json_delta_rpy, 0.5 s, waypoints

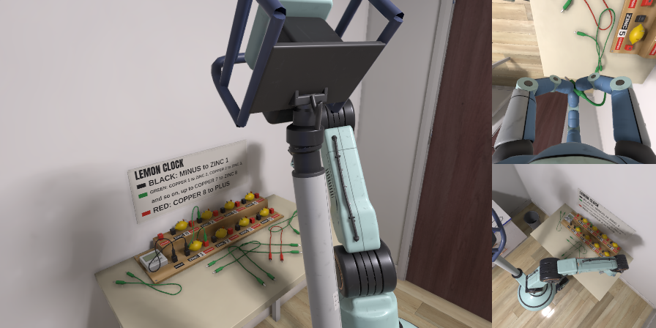R 373 -314 259, -7 -2 -100, 89 -46 -6, 7, tips 0 -10 129, 12 5 132, -11 6 132. Base. Camera -300 563 697, 72 -60 -34, -65 -76 -4

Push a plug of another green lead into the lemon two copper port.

{"arm": {"position": {"x": 0.6, "y": 3.8, "z": 159.9}, "rotation": {"roll": -12.5, "pitch": -23.0, "yaw": -2.7}, "grip": 0.00, "thumb": {"thumb_x": 0.0, "thumb_y": 0.0, "thumb_z": 2.0}, "index": {"index_x": -16.0, "index_y": -2.0, "index_z": -12.0}, "middle": {"middle_x": 15.0, "middle_y": -4.0, "middle_z": -12.0}}}
